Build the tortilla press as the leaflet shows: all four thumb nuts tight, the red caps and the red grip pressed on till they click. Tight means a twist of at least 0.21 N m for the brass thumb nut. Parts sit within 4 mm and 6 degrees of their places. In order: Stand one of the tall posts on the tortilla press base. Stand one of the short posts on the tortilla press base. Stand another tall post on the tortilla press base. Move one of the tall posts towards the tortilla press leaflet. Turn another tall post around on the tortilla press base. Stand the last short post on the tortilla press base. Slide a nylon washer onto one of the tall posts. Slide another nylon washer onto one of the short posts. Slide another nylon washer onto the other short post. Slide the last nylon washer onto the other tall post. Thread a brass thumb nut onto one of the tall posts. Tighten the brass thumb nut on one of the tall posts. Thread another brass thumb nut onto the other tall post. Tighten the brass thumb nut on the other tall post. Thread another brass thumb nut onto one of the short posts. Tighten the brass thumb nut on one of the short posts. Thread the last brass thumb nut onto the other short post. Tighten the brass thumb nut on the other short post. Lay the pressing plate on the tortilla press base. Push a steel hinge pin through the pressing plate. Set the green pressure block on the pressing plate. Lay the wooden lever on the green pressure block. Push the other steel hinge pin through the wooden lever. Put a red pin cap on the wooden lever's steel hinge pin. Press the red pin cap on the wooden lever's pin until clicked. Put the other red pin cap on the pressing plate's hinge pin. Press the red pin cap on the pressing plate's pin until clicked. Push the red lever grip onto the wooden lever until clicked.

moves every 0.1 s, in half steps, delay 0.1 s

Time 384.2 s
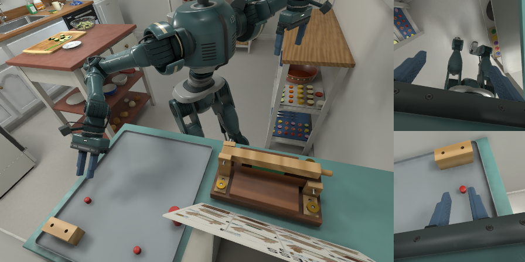C545 R395636335475567430405498532031e383591444 L576585433500600499419500441110e622544491

R497562487e495502478
R496536489e499510484
R498516495e500506491
Re499500497
hold
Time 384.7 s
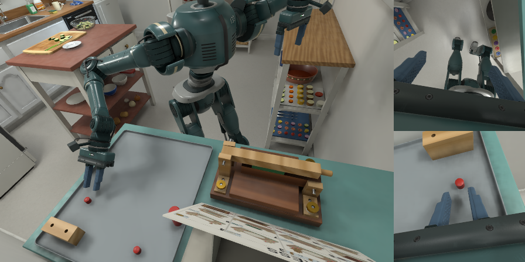C545 R394646334475567430405498532031e383592441 L576585433500600499419500441110e622544491

hold
R495504488
R488510479498502499500
R486520471
R487526467500500500500
R492522476
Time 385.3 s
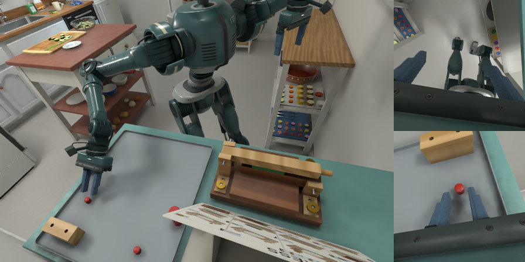C545 R392649328475566430406499533031e383593435 L576585433500600499419500441110e621544491

R495512487
R498504495
hold
hold
R500500500500500500469
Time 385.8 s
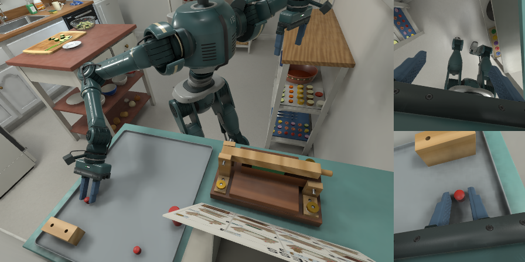C545 R391651326475566430406499533031e383594433 L576585433500600499419500441110e621544491

hold
hold
hold
hold
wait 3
R511480501503500499500
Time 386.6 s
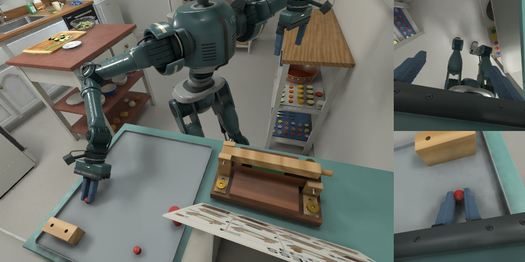C545 R391651326475566430406499533017e383594433 L576585433500600499419500441110e621544491

R527460500506500496500e496482489
R555458498514500494500e494480471
R580466495521500493500e495480442
R596476496526500493500e497478425
R597480497526500493500e503482417
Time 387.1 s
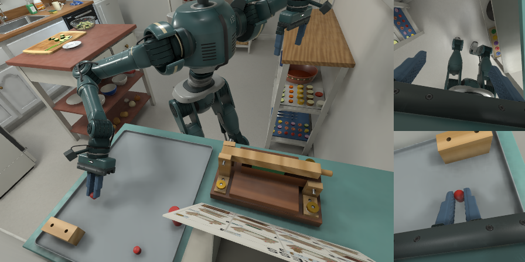C545 R405642325478576438406499533017e381588422 L576585433500600499419500441110e621544491

R597482497527500491500e509484413
R597482497527500491500e516482410
R597480497525500490500
R597480499525500490500
R597478499527498491500
